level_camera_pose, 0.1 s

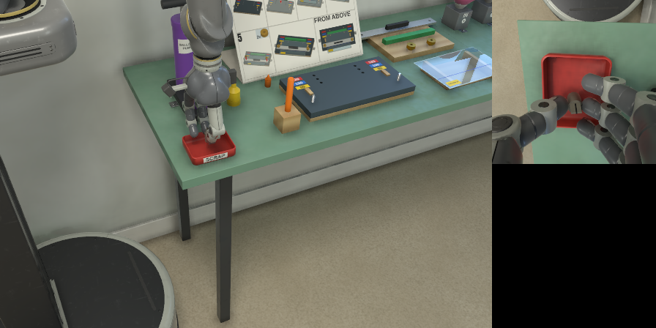R -65 731 927, -1 100 0, -39 0 92, 15, tips 0 -19 175, 30 17 177, 0 19 178, -30 15 177. Base. Camera 792, 2 67 74, 100 -3 0
R484683482499600500461500592015t500500500i500500500m500500500r500500500 B500500500

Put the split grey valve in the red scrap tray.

R484688482500600500461500592000t500502499m500496499
